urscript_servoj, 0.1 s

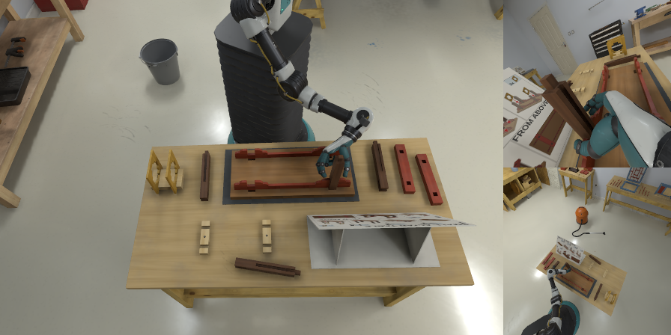R joints 36 6 55 -61 -97 166, 525 -468 104, 43 -75 -50, -87 -49 -1, 56, tips 15 11 124, 24 82 125, 6 83 125, -10 40 64, -21 38 58. Torso joints 343. Base. Camera 634 -1102 1156, -31 42 -85, 86 51 -6
servoj([0.6204, 0.1046, 0.9678, -1.0584, -1.6923, 2.8924])
rq_move(105)
set_thumb([0.015, 0.011, 0.124])
set_index([0.024, 0.082, 0.125])
set_middle([0.006, 0.083, 0.125])
set_ring([-0.010, 0.040, 0.064])
set_little([-0.021, 0.038, 0.058])
set_torso([0.343])
set_base([0.000, 0.000, 0.0000])

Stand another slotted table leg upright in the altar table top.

servoj([0.6144, 0.1000, 0.9836, -1.0628, -1.6997, 2.8855])
set_index([0.024, 0.083, 0.126])
set_ring([-0.010, 0.040, 0.066])
set_little([-0.021, 0.039, 0.059])
set_base([0.000, 0.000, -0.0002])
